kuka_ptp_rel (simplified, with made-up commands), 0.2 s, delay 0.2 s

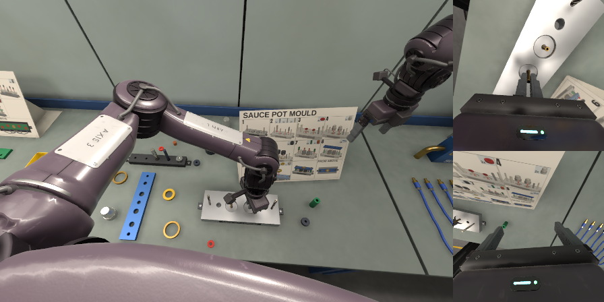R joints 116 33 -135 68 -70 31 93, 599 -331 1133, 0 0 -100, 48 -88 0, 110. L joints 81 7 -113 92 -67 -10 118, 380 -17 923, 0 1 -100, 83 55 0, 7. Torso joints 878. Base. Camera 129 13 1579, 57 13 -81, 21 -98 0

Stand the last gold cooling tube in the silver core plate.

L: PTP_REL {A1 -0.49, A2 -0.15, A3 -0.34, A4 -0.58, A5 0.47, A6 -0.26, A7 -0.39}
L: GRIP(0.0)
